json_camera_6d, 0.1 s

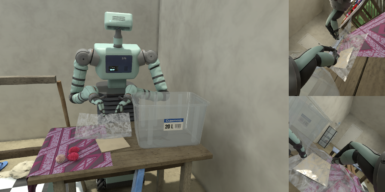R -228 106 1087, 35 92 -16, 31 -27 -91, 0, tips 11 36 105, 14 45 106, 5 38 53. L -146 123 1193, -12 98 -14, 27 16 95, 0, tips 28 -66 79, 24 -93 102, 5 -34 53. Camera 1109, 2 -97 -24
{"right": {"position": [-0.228, 0.106, 1.087], "rotation": [0.885, -0.271, 0.379, 0.307, -0.274, -0.911], "gripper": 0.000, "thumb": [0.011, 0.036, 0.105], "index": [0.014, 0.045, 0.106], "middle": [0.005, 0.038, 0.053]}, "left": {"position": [-0.146, 0.123, 1.193], "rotation": [-0.957, -0.074, 0.279, 0.265, 0.161, 0.951], "gripper": 0.000, "thumb": [0.028, -0.066, 0.079], "index": [0.024, -0.093, 0.102], "middle": [0.005, -0.034, 0.053]}}

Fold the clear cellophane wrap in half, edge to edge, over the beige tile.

{"right": {"position": [-0.229, 0.100, 1.083], "rotation": [0.899, -0.253, 0.357, 0.310, -0.207, -0.928], "gripper": 0.000, "thumb": [0.014, 0.051, 0.100], "index": [0.017, 0.029, 0.100], "middle": [0.005, 0.038, 0.053]}, "left": {"position": [-0.155, 0.153, 1.189], "rotation": [-0.959, -0.055, 0.277, 0.270, 0.102, 0.957], "gripper": 0.000, "thumb": [0.028, -0.066, 0.079], "index": [0.024, -0.093, 0.102], "middle": [0.005, -0.034, 0.053]}}
